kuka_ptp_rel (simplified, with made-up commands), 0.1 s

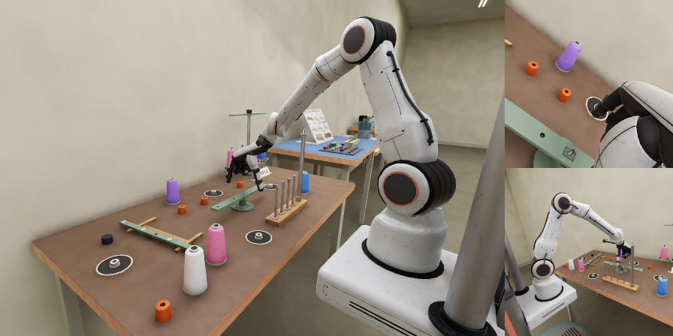R joints 18 22 107 41 26 -75, 678 -117 107, 1 1 -100, 99 15 1, 99, tips 21 -15 175, 22 147 176, 9 62 106, -14 57 93, -30 55 84. Torso joints 438. Base. Camera -11 640 458, 62 -73 -27, -76 -65 3

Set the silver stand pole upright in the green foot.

PTP_REL {A1 0.70, A2 -0.54, A3 -0.93, A4 -1.92, A5 2.30, A6 0.94}
GRIP(75.7)
SET_thumb({thumb_x 0.1, thumb_y 4.4, thumb_z 0.3})
SET_index({index_x 0.3, index_y -3.8, index_z -0.1})
